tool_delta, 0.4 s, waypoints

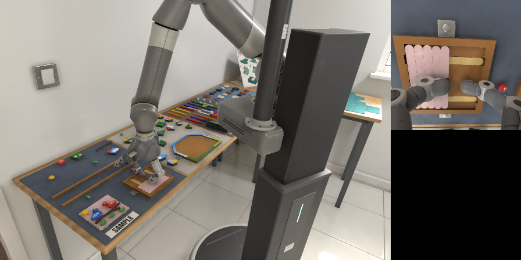R -161 596 767, -3 100 2, -83 -4 55, 13, tips 0 -20 157, 30 124 157, 0 17 160, -30 125 157. Base. Camera 1414, 2 45 89, 100 -4 0

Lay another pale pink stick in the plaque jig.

R501498492500500500501t500500501i500500500m500500500r500500500 B500500500
